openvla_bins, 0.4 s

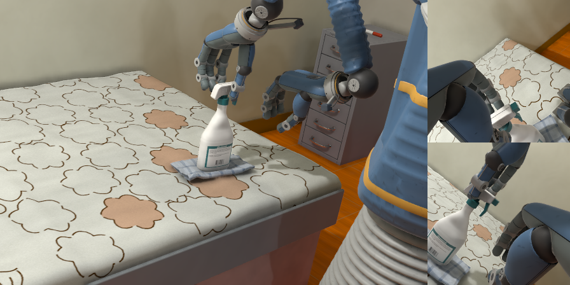R 186 -71 1916, -36 65 67, -60 -71 36, 31, tips 26 46 198, 37 103 200, 7 103 200, -22 104 193. L 36 -158 1851, -15 90 40, 55 41 -73, 50, tips 26 -37 198, 37 -113 200, 7 -113 200, -22 -114 194. Camera 1303, 14 -90 -40

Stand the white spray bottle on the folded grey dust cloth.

128 128 128 128 128 128 50 128 128 128 128 128 128 128 128 128 128 128 128 134 97 113 128 128 128 83 128 128 128 128 128 128 128 128 128 128 128 128
